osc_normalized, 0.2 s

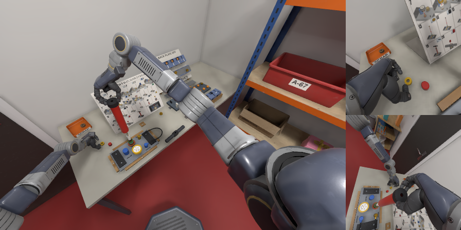R 584 94 1139, 0 1 -100, 12 99 1, 36, tips 15 22 124, 25 73 125, 5 73 125, -10 43 56, -22 42 50. L 647 287 783, 8 -33 -94, -97 -24 0, 20, tips 17 -22 106, 17 -71 107, 7 -43 74, -10 -40 66, -21 -39 60. Base. Camera 111 -23 1500, 64 -21 -74, -31 -95 0

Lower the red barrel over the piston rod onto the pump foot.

[-0.003, -0.003, -0.140, -0.005, 0.002, 0.207, 0.55, 0.000, 0.000, 0.000, 0.000, 0.000, 0.000, 0.000, 0.000, 0.000, 0.000, 0.000, 0.000, 0.000, 0.000, 0.000, 0.000, 0.000, 0.000, 0.000, 0.000, 0.000, 0.59, 0.000, 0.000, 0.000, 0.000, 0.000, 0.000, 0.000, 0.000, 0.000, 0.000, 0.000, 0.000, 0.000, 0.000, 0.000, 0.000, 0.000, 0.000]
